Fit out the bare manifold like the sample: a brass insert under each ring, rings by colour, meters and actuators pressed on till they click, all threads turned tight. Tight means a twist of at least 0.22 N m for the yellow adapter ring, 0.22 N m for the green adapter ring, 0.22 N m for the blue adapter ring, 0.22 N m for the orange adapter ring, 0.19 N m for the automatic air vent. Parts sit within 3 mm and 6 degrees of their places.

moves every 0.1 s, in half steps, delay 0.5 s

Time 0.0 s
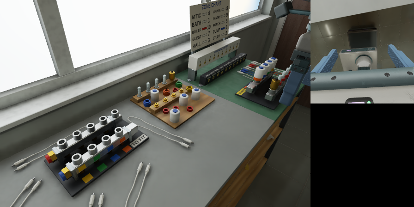C536 R579562344500600499578500563110e628533278

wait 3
Re502492497
R500502500e503486495
Re503482495
Re505480496
Re506476494
Re504474493
Re504470493
Re504468493
Re506464494
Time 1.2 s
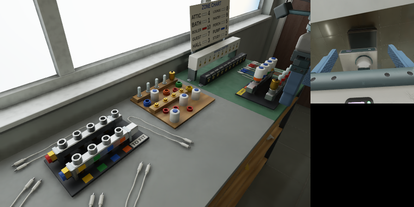C536 R579562344500600499578500563110e629530277

Re506462494
Re504460493
Re503460495
R499500502e502460497
Re502460497
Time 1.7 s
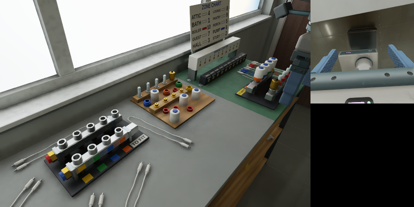C536 R579562344500600499578500563110e630523275

Re502460497
Re502460497
Re501460498
Re500460500
Re500460500
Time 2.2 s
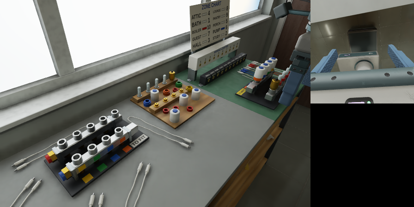C536 R579562345500600499578500563110e631511274

Re499460502
Re499460502
Re498460503
Re498460503
Re497460505
